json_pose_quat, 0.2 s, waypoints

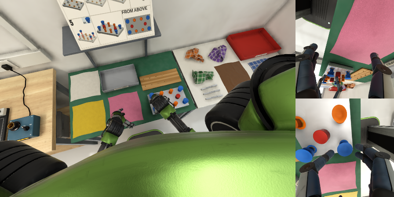R 319 -138 887, -8 1 -100, -100 4 8, 52, tips 0 -35 145, 12 34 147, -12 34 146. L 300 82 882, 12 -32 -94, 94 35 0, 126, tips 0 75 145, 12 -74 147, -12 -74 147. Base. Head -15 69. Camera 85 -14 1730, 35 -9 -93, -26 -97 0
{"right": {"position": [0.319, -0.138, 0.887], "rotation": [0.027, 0.692, -0.721, -0.029], "gripper": 0.052, "thumb": [0.000, -0.035, 0.145], "index": [0.012, 0.034, 0.147], "middle": [-0.012, 0.034, 0.146]}, "left": {"position": [0.300, 0.082, 0.882], "rotation": [0.145, 0.563, 0.808, -0.099], "gripper": 0.126, "thumb": [0.000, 0.075, 0.145], "index": [0.012, -0.074, 0.147], "middle": [-0.012, -0.074, 0.147]}, "base": [0.000, 0.000, 0.000], "head": [-0.260, 1.199]}

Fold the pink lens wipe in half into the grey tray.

{"right": {"position": [0.326, -0.134, 0.903], "rotation": [0.032, 0.689, -0.723, -0.027]}, "left": {"position": [0.300, 0.083, 0.883], "rotation": [0.144, 0.556, 0.812, -0.101]}}
